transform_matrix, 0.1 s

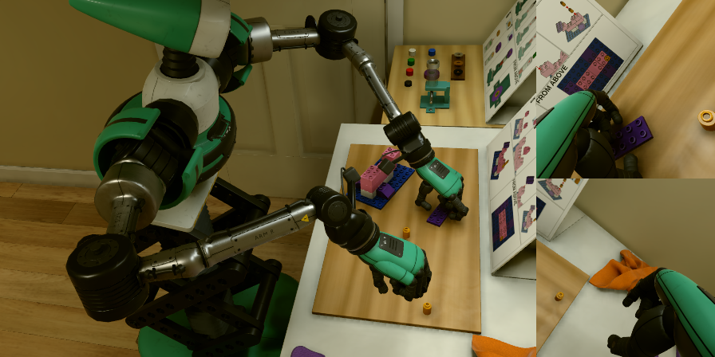R 533 -313 942, 1 0 -100, 100 1 1, 26, tips 15 18 125, 15 75 126, 6 44 74, -10 41 66, -22 39 59. L 590 45 769, 0 -1 -100, -91 41 0, 27, tips 16 -18 106, 17 -75 107, 6 -43 74, -10 -41 66, -22 -39 60. Base. Camera 578 -957 1743, -27 72 -64, 96 24 -14
right matrix: -0.006 1.000 0.010 0.533 1.000 0.006 0.001 -0.313 0.001 0.010 -1.000 0.942; gripper: 0.026; thumb: 0.015 0.018 0.125; index: 0.015 0.075 0.126; middle: 0.006 0.044 0.074; ring: -0.010 0.041 0.066; little: -0.022 0.039 0.059
left matrix: -0.413 -0.911 0.002 0.590 -0.911 0.413 -0.008 0.045 0.006 -0.005 -1.000 0.769; gripper: 0.027; thumb: 0.016 -0.018 0.106; index: 0.017 -0.075 0.107; middle: 0.006 -0.043 0.074; ring: -0.010 -0.041 0.066; little: -0.022 -0.039 0.060
base: 0.000 0.000 0.000

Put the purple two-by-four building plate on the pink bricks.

right matrix: -0.006 1.000 0.010 0.532 1.000 0.006 0.001 -0.313 0.001 0.010 -1.000 0.942; ring: -0.010 0.041 0.065; little: -0.021 0.039 0.059
left matrix: -0.412 -0.911 0.003 0.590 -0.911 0.412 -0.008 0.045 0.006 -0.006 -1.000 0.765; gripper: 0.019; thumb: 0.016 -0.023 0.106; index: 0.017 -0.070 0.107; little: -0.021 -0.039 0.060
